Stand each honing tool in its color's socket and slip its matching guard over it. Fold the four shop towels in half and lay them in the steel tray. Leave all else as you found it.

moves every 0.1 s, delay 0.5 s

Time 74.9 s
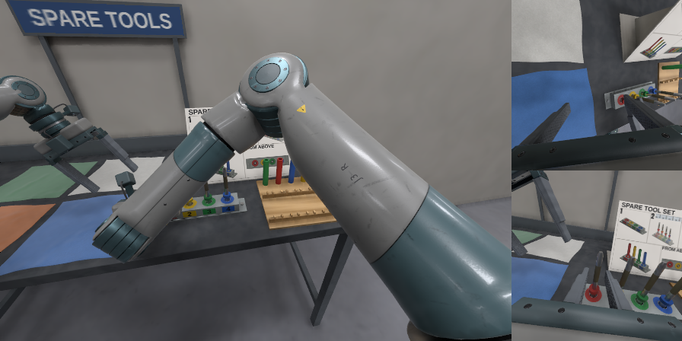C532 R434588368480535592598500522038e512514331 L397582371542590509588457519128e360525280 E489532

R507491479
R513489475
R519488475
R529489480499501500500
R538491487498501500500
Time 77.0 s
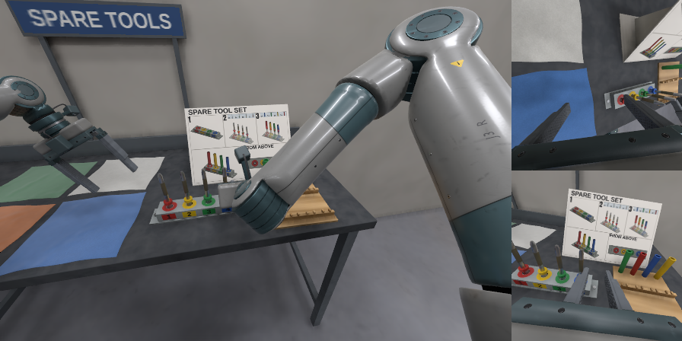C532 R494582369481547586598500521038e567501336 L397582371542590509588457519128e359525280 E489532

R554499534498502500500e568538482
R552499533498502499500e560536480
R546501532e546532482
R539503531499502500500e533522485
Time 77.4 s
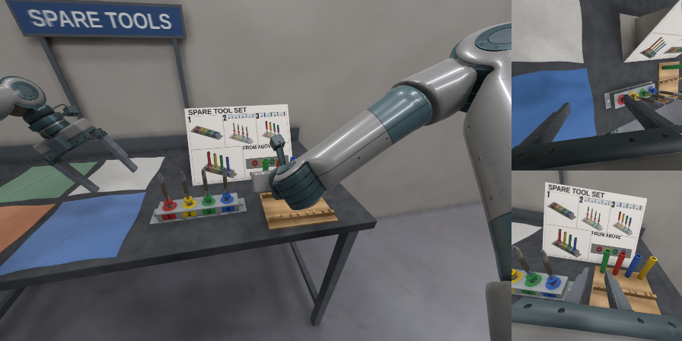C532 R511582379483550585598500520038e592505333 L396582371542590509588457519128e359525280 E489532

R528506529
R518508527
R508510526
R502512524
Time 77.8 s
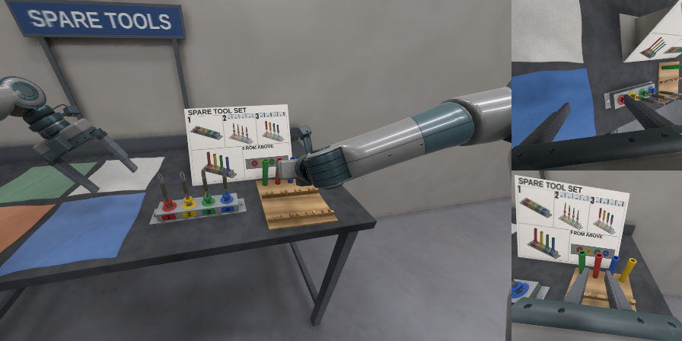C532 R529582391485552584598500517038e616517328 L396582371542591509588457519128e359525280 E489531

R499513523
R497513521
R497512519500500500500
R497510516
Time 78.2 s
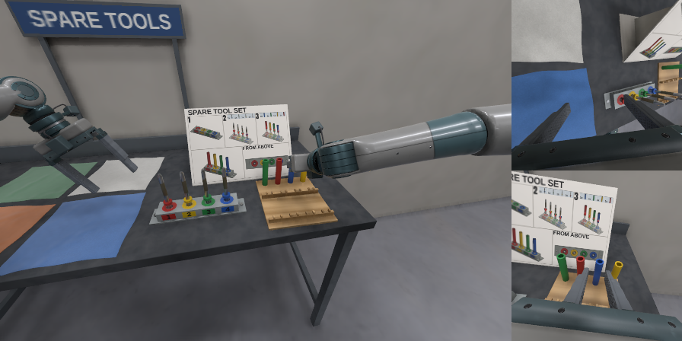C532 R537584401486553584599500516038e625523324 L396582371542591509588458519128e359525280 E489532

R498507512
R499504507
hold
hold
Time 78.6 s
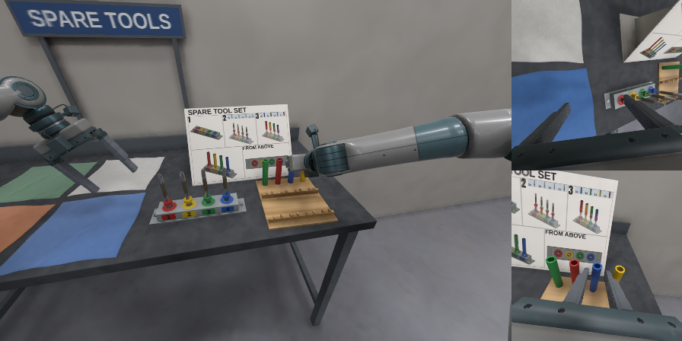C532 R537589409486553584599500516038e624526326 L396582371542591509588458519128e359525280 E489532

hold
R500499499500500500492
R499499499500500500484
hold
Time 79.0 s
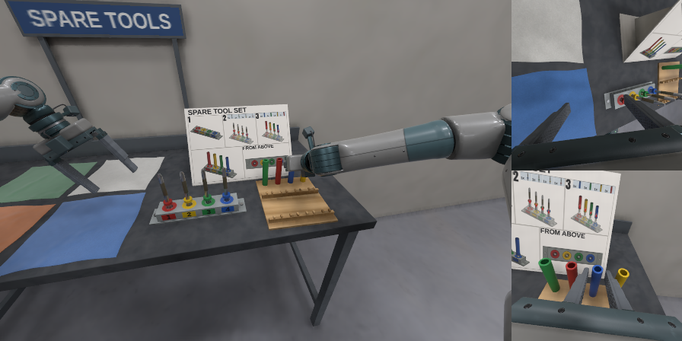C532 R537592413486553584599500516038e622528329 L396582371542591509588458519128e359525280 E489532

R500499499500500500490
R500499499500500500478
hold
hold
hold
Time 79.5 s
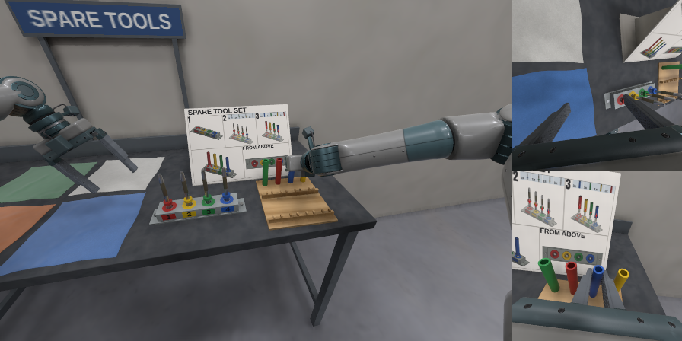C532 R536592413486553584599500516022e622528329 L396582371542591509588458519128e359525280 E489532

hold
R501496499
R501493499
R501487499e498491498
R500481499
R500473499
R500465498
R501458497
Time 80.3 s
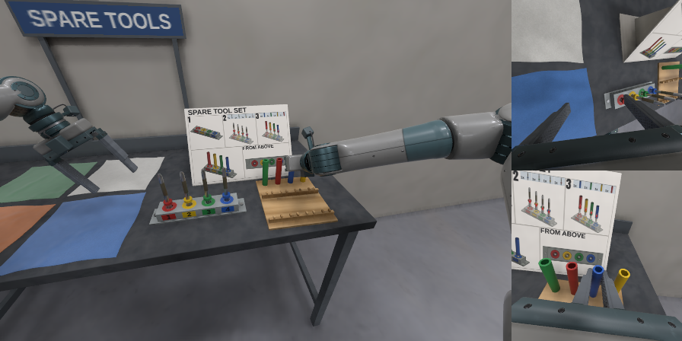C532 R536592413486553584599500516021e621528329 L396582371542591509588458519128e359525280 E489532

R500452496e500475488
R498448494e497472488
R493446491e494471489
R485450487e488470492
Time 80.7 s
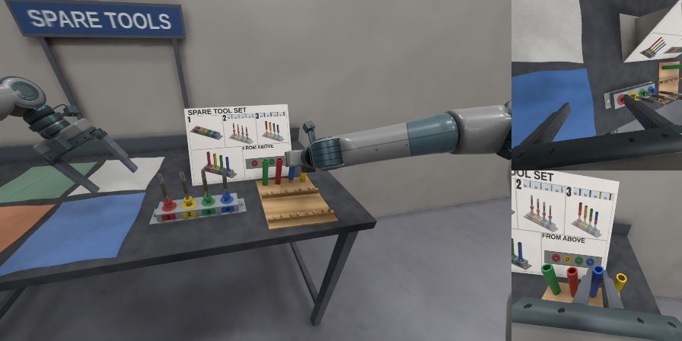C532 R536586413486553584599500516021e622525327 L396582371542591509588458519128e359525280 E489532

R476456483
R465464479
R456471475
R450477472e457471509
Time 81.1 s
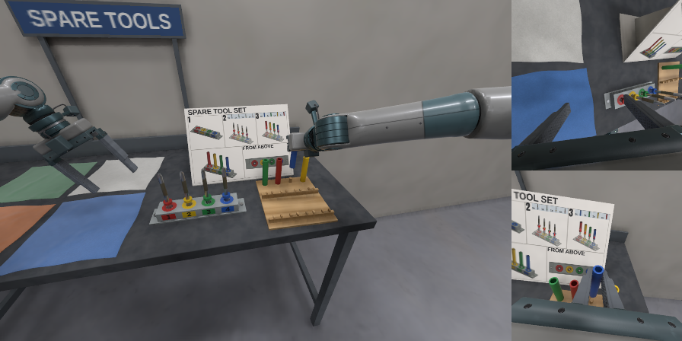C532 R536572412486553584599500516021e622517323 L396582371542591509588458519128e359525280 E489532

R447479470e453471508
R446481469e450471507
R446483469e448474506
R446485469
